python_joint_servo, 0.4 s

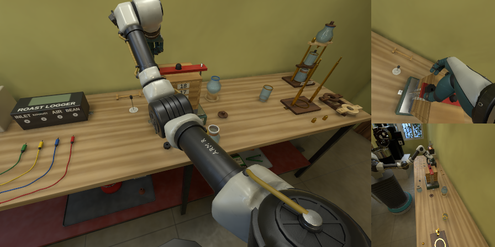R joints 78 13 55 -10 -94 19, 676 -410 303, 0 0 -100, 82 -57 0, 60, tips 13 3 124, 24 79 125, 7 79 125, -10 41 66, -21 39 59. Torso joints 279. Base. Head -42 40. Camera 97 -60 602, 51 -51 -69, -67 -74 6
arm.servo_j([1.362, 0.231, 0.968, -0.177, -1.648, 0.337])
arm.gripper.move(0.060)
arm.move_thumb(0.013, 0.003, 0.124)
arm.move_index(0.024, 0.079, 0.125)
arm.move_middle(0.007, 0.079, 0.125)
arm.move_ring(-0.010, 0.041, 0.066)
arm.move_little(-0.021, 0.039, 0.059)
torso.move(0.279)
base.move(0.000, 0.000, 0.000)
head.move(-0.733, 0.698)

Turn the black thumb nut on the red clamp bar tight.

arm.servo_j([1.421, 0.243, 0.837, -0.180, -1.565, 0.336])
arm.gripper.move(0.041)
arm.move_thumb(0.015, 0.024, 0.124)
arm.move_middle(0.007, 0.079, 0.126)
arm.move_ring(-0.010, 0.040, 0.065)
arm.move_little(-0.022, 0.039, 0.058)
base.move(0.000, 0.000, 0.001)
